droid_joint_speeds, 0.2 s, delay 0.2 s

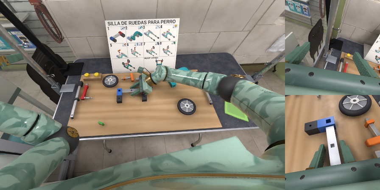R joints 57 29 -79 69 -81 45 -82, 523 -45 25, 11 76 -64, 99 -15 0, 38. L joints 41 -9 31 133 134 133 -81, 513 364 342, 87 5 -50, 3 -100 -5, 110. Torso joints 348. Base. Head -13 57. Camera 130 -16 590, 52 -12 -84, -22 -97 0

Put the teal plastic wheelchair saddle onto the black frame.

[0.12, 0.18, -0.03, 0.28, -0.06, 0.03, 0.21, 0.66, 0.00, 0.00, 0.00, 0.00, 0.00, 0.00, 0.00, 0.00, 0.000, 0.000, 0.000, 0.00, 0.00, 0.00]
